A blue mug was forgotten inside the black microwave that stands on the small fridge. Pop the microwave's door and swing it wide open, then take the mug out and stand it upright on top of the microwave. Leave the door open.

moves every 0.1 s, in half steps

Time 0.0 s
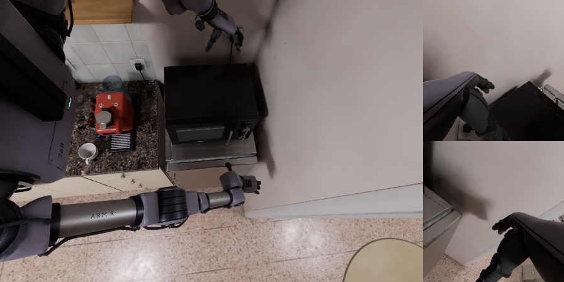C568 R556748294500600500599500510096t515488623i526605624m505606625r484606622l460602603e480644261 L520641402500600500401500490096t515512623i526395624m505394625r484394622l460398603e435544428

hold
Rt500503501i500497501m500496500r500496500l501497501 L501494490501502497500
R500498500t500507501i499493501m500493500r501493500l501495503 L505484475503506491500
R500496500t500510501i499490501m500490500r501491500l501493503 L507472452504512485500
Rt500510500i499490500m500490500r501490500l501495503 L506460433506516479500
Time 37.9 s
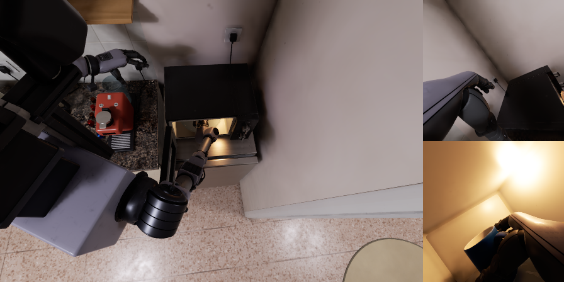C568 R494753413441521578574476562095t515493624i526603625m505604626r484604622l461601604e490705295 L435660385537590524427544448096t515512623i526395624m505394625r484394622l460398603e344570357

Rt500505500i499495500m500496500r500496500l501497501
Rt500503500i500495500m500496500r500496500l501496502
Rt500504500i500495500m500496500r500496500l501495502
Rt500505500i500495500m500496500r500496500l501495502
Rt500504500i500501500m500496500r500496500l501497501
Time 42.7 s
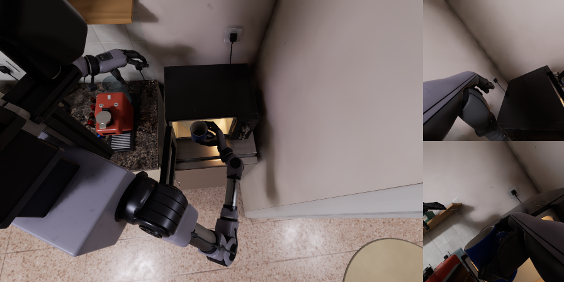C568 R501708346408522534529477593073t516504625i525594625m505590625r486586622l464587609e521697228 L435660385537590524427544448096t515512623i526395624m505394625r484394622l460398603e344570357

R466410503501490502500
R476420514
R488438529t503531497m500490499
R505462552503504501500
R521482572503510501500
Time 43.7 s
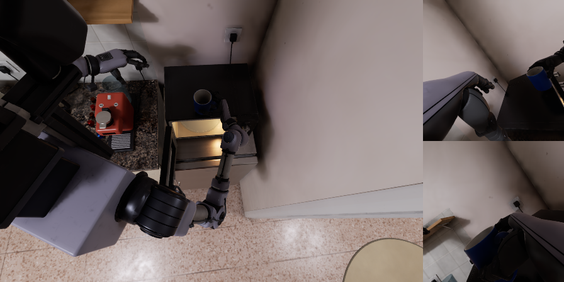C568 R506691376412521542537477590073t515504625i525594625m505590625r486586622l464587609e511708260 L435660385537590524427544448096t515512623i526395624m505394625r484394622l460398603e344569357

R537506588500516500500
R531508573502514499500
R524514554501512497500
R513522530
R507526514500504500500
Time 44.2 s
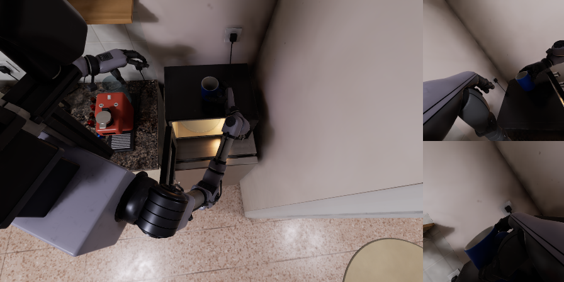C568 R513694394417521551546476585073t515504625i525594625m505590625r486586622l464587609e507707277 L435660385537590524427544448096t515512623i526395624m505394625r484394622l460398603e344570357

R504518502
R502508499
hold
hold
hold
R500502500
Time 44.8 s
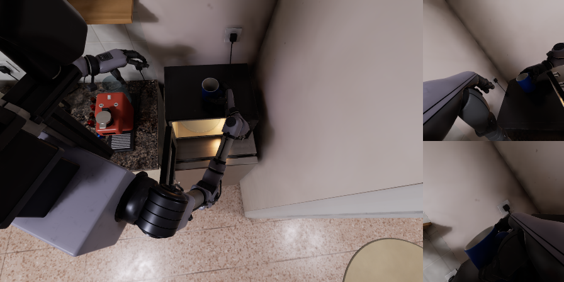C568 R514697395417521552547476585073t515504625i525594625m505590625r486586622l464587609e506707277 L435660385537590524427544448096t515512623i526395624m505394625r484394622l460398603e344570357

R500506500
R500510500
R501510502
R501510502
R500498500
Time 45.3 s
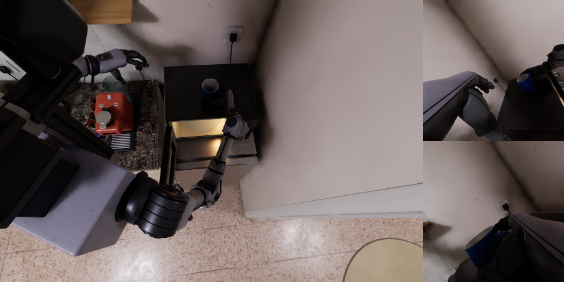C568 R514698395417521552547476585073t517504625i525594625m505590625r486586622l464587609e506707277 L435660385537590524427544448096t515512623i526395624m505394625r484394622l460398603e344570357

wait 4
Rt502530497
R500500500t502523499i499487501m500492500
Rt501508500i500496501m500497500
Rt500499500i500501500m500501500
Rr500501500l500501500
Rr500502500l500502500
Rt501500500i500501500m500501500
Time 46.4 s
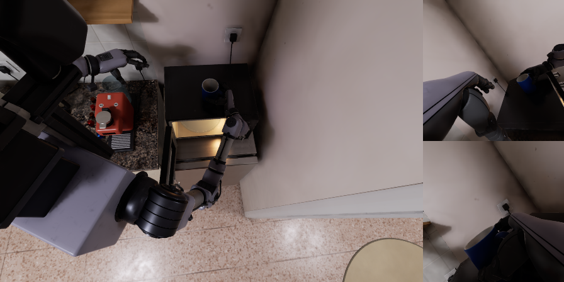C568 R514698395417521552547476585077t515502625i525596625m505592625r486587622l463589609e506707276 L435660385537590524427544448096t515512623i526395624m505394625r484394622l460398603e344570357

Rt500498500i500503500m500503500r500504500l499502499
Rt500492500i501506500m500509500r499509500l499506498
Rt500490500i501507500m500511500r499511500l498507497
Rt500489498i501505499m500511500r499513500l497512495
Rr499508500
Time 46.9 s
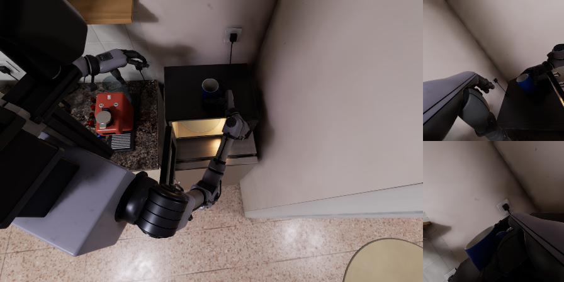C568 R514698395417521552547476585096t516490624i526603625m505605626r484603622l461597606e506707276 L435660385537590524427544448096t515512623i526395624m505394625r484394622l460398603e344570357

Rr499506500
Rl499504498
hold
hold
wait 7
R503500498
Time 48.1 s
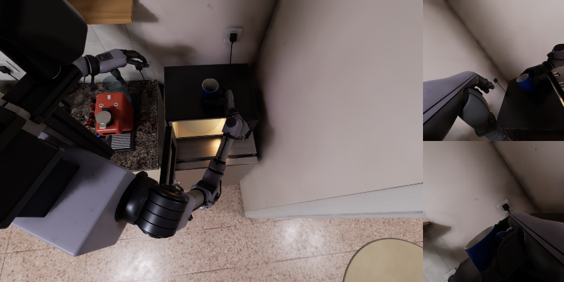C568 R514698395417521552547476585096t515488623i526602626m505607626r484607622l460602603e506707276 L435660385537590524427544448096t515512623i526395624m505394625r484394622l460398603e344570357

R515498490
R530498480
R541498475
R548496471
R554492466
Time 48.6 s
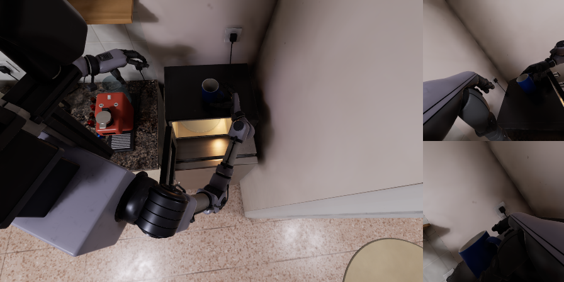C568 R522697389417521552547476585096t515488623i526602626m505607626r484607622l460602603e515705271 L435660385537590524427544448096t515512623i526395624m505394625r484394622l460398603e344570357

R559490463
R564484460
R564480460
R553482467
R534488480
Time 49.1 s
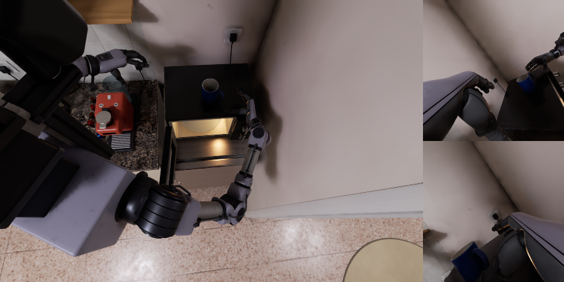C568 R538693379417521552547476585096t515488623i526602626m505607626r484607622l460602603e530696261 L435660385537590523427544448096t515512623i526395624m505394625r484394622l460398603e344570357

R515494490
hold
hold
hold
hold
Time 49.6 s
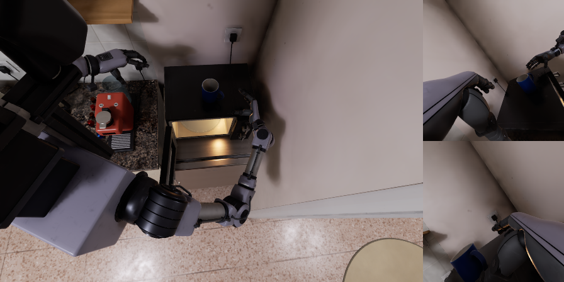C568 R540693378417521552547476585096t515488623i526602625m505607626r484607622l460602603e532695259 L435660385537590524427544448096t515512623i526395624m505394625r484394622l460398603e344570357

hold
hold
hold
hold
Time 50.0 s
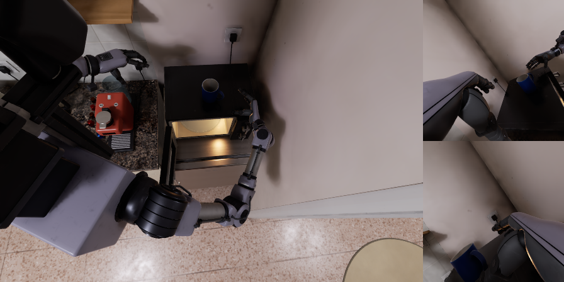C568 R540693378417521552547476585096t515488623i526602625m505607626r484607622l460602603e532695259 L435660385537590524427544448096t515512623i526395624m505394625r484394622l460398603e344570357

hold
hold
hold
hold
hold
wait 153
done
